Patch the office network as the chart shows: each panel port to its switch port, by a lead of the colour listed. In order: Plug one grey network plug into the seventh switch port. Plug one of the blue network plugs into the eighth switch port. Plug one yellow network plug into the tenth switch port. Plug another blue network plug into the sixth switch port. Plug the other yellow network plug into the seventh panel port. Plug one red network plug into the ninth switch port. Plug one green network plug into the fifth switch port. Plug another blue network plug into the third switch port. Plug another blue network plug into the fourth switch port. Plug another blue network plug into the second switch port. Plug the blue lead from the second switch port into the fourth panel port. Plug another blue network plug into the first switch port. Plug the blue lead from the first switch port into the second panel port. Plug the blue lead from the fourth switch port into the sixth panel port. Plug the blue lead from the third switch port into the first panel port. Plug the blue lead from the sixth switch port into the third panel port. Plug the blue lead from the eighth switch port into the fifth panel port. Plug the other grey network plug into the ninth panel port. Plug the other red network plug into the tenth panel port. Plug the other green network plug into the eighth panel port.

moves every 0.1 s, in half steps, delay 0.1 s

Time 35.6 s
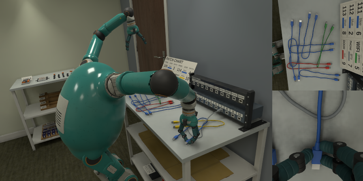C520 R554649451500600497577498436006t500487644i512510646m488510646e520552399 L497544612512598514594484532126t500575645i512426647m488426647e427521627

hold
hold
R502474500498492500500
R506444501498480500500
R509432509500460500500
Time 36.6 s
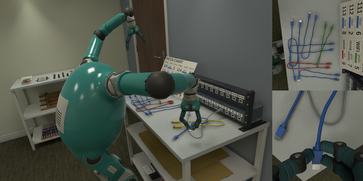C520 R558630455502600495599497485006t500487644i512510646m488510647e517552397 L497544612512598514594484532126t500575645i512426647m488426647e427520627

R526462522500434500500
R530470526500432498500
R532478527498432498500
R535486531500432498500
R540494534500434498500
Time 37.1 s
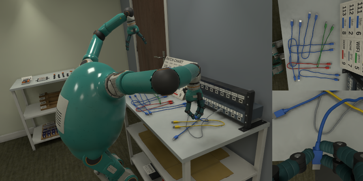C520 R566619462506600496586497552006t500487644i512510646m488510647e524550402 L497544612512598514594484532126t500575645i512426647m488426647e427520627

R542500536500434498500
R544504540500432498500
R547508541502432498500
R548510539502432498500
R548510539500434498500
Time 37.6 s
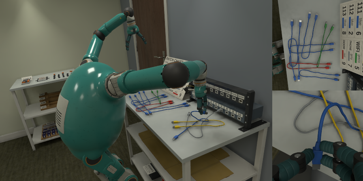C520 R578620472508600501538496592006t500487644i512510646m488510647e534548411 L497544612512598514594484532126t500575645i512426647m488426647e427520627

R546508540500434498500e535492541
R547510541502432498500
R551512541502432498500
R553520541502434498500
R557532542502440498500
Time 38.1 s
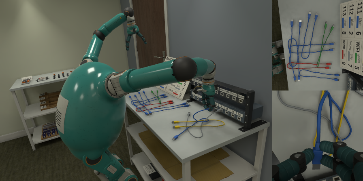C520 R592623483507600506477496597006t500487644i512510646m488510647e544548424 L497544612512598514594484532126t500575645i512426647m488426647e427520627

R559546540502452498500
R553556532502472498500e535516559
R546558523502490500500
R541542518
R539528514500500498500
